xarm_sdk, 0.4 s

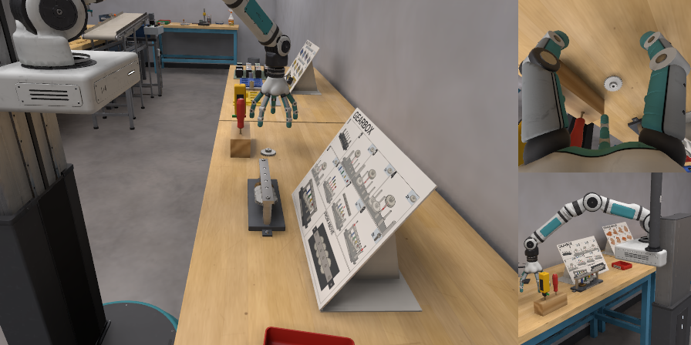R 557 464 976, 0 1 -100, -1 -100 -1, 153, tips 0 -85 147, 80 -26 147, 50 68 147, -50 68 147, -80 -26 147. Base. Camera 481 -791 1372, 2 90 -44, 100 -1 3
arm.set_servo_cartesian([557.3, 463.9, 976.2, -179.6, -0.2, -0.4])
arm.set_gripper_position(823)
arm.move_thumb(0.0, -84.6, 146.8)
arm.move_index(80.0, -25.8, 147.0)
arm.move_middle(49.6, 68.4, 147.0)
arm.move_ring(-49.6, 68.4, 147.0)
arm.move_little(-79.9, -25.7, 146.9)
base.move(0.0, 0.0, 0.0)

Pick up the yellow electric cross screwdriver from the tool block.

arm.set_servo_cartesian([564.1, 463.8, 1021.9, -179.7, 0.0, 0.2])
arm.set_gripper_position(664)
arm.move_thumb(0.0, -71.7, 146.9)
arm.move_index(64.1, -20.9, 147.0)
arm.move_middle(39.7, 54.1, 147.0)
arm.move_ring(-39.7, 54.0, 147.0)
arm.move_little(-63.1, -20.9, 146.9)
